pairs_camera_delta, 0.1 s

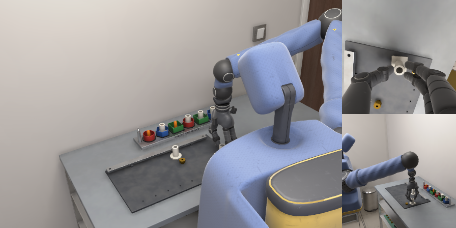R 221 133 1653, 5 87 50, 60 37 -71, 25, tips 0 -24 177, 15 23 179, -15 24 179. Base. Camera 1822, -6 -86 -50

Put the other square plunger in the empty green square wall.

position x=+0 y=+2 z=+1 rotation rx=+0.1 ry=+0.0 rz=+0.1 grip=-11 thumb thumb_x=+0 thumb_y=+6 thumb_z=+0 index index_x=+0 index_y=-6 index_z=+0 middle middle_x=+0 middle_y=-6 middle_z=+0 | base forward=+0 left=+0 turn_left=+0.0
